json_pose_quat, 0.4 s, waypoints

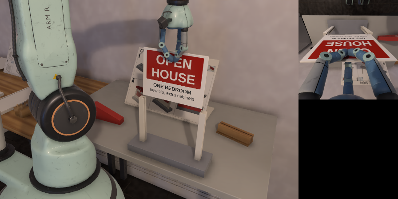R 307 -125 378, 2 2 -100, 49 87 2, 0, tips 0 -7 146, 6 3 146, -9 5 147. Base. Camera -337 -396 595, 78 43 -46, 48 -87 0
{"arm": {"position": [0.307, -0.125, 0.378], "rotation": [0.006, 0.254, 0.967, 0.011], "gripper": 0.000, "thumb": [0.000, -0.007, 0.146], "index": [0.006, 0.003, 0.146], "middle": [-0.009, 0.005, 0.147]}, "base": [0.000, 0.000, 0.000]}

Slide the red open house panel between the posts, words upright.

{"arm": {"rotation": [0.005, 0.254, 0.967, 0.011], "gripper": 0.008, "thumb": [0.000, 0.007, 0.138], "index": [-0.012, -0.007, 0.133], "middle": [0.013, -0.008, 0.132]}}
